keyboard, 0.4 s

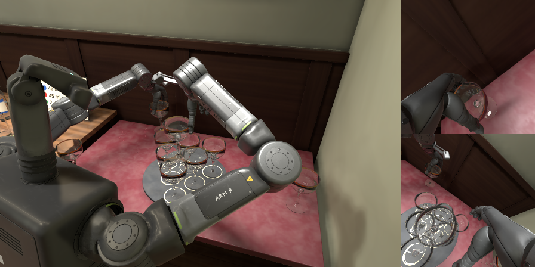R -5 427 740, 0 100 0, 31 0 95, 96, tips 15 -19 119, 21 113 120, 4 113 121, -12 113 118, -28 109 99. L -190 569 1120, 0 100 0, -35 0 -94, 93, tips 15 13 123, 21 -95 125, 4 -96 125, -13 -92 121, -28 -88 109. Base. Camera 742, 0 54 84, 100 -1 0

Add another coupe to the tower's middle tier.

R> d89 f33 s19 little 0 0 -1 L> d20 r75 s55 e4 x15
